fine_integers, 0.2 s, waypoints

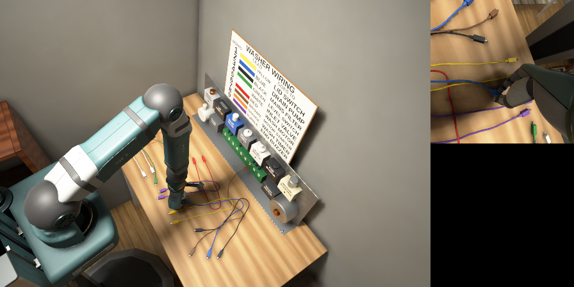R 426 2 22, 51 17 -84, -81 -22 -54, 0, tips 16 38 124, 17 59 125, 7 45 63. Base. Camera 110 -425 1134, 44 40 -80, 73 -68 7
42558,233,2152,-21090,15940,-4382,0,1619,3756,12443,1651,5900,12524,658,4503,6255,0,0,0

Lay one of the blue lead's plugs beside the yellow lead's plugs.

42544,146,2197,-21082,15911,-4351,60,1619,4156,12343,1651,5500,12424,654,4503,6326,24,0,-7
